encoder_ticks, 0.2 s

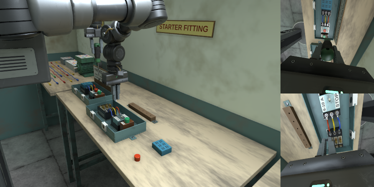R joints 94 -5 -111 102 -68 -1 102, 417 18 930, 1 0 -100, -100 -7 -1, 8. L joints 131 36 -125 129 -63 19 -95, 425 259 1111, 1 1 -100, 100 -5 1, 34. Torso joints 800. Camera 73 -736 1272, 50 78 -36, 85 -53 2
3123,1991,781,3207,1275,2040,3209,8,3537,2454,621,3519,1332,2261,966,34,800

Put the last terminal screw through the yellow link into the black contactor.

3101,1976,780,3248,1269,2009,3261,0,3533,2452,620,3518,1334,2255,966,0,804
